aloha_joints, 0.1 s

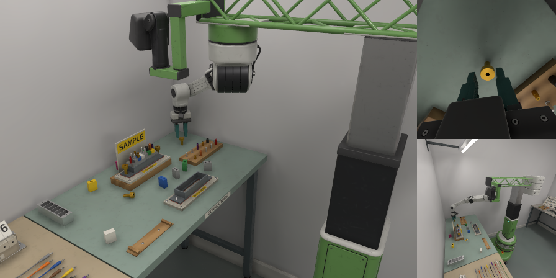R joints 59 76 -118 33 -74 63 -165, 822 -394 860, 0 1 -100, -66 -75 -1, 31. Torso joints 529. Base. Camera -170 939 1614, 48 -77 -43, -85 -53 -1
[1.031, 1.325, -2.056, 0.577, -1.283, 1.101, -2.880, 0.33, 0.529, 0.000, 0.000, 0.000]

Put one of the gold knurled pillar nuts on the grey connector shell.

[1.008, 1.291, -2.052, 0.516, -1.277, 1.091, -2.914, 0.33, 0.529, 0.000, 0.000, 0.000]
